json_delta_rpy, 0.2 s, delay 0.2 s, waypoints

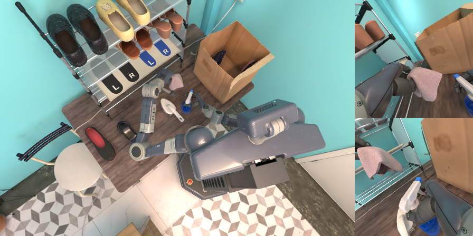R 416 146 152, 32 82 -47, 93 -36 0, 49, tips 16 19 124, 21 82 125, 4 84 125, -13 78 122, -28 80 109. L 504 232 301, 19 -27 -95, -77 55 -31, 0, tips 23 -63 114, 21 -82 128, 5 -40 121, -12 -66 122, -27 -68 110. Base. Camera -70 390 1467, 28 -12 -95, -24 -97 5

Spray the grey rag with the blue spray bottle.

{"right": {"position": {"x": -0.4, "y": -0.4, "z": 0.0}, "grip": 0.97, "thumb": {"thumb_x": 0.0, "thumb_y": -22.7, "thumb_z": 0.0}, "index": {"index_x": -0.1, "index_y": 26.5, "index_z": -1.7}, "middle": {"middle_x": 0.0, "middle_y": 14.9, "middle_z": 0.0}, "ring": {"ring_x": 0.0, "ring_y": 20.3, "ring_z": 0.1}, "little": {"little_x": 0.0, "little_y": 18.9, "little_z": -4.0}}, "left": {"position": {"x": -21.6, "y": 19.7, "z": -0.1}, "rotation": {"roll": -8.1, "pitch": 16.6, "yaw": 16.6}, "thumb": {"thumb_x": -2.7, "thumb_y": -12.8, "thumb_z": -9.3}, "index": {"index_x": -1.0, "index_y": 10.8, "index_z": -0.7}, "middle": {"middle_x": 0.5, "middle_y": 5.6, "middle_z": -3.7}, "ring": {"ring_x": -0.1, "ring_y": -1.4, "ring_z": 0.1}, "little": {"little_x": 0.1, "little_y": -0.7, "little_z": 0.0}}, "base": {"forward": 0.6, "left": 0.2, "turn_left": -0.1}}
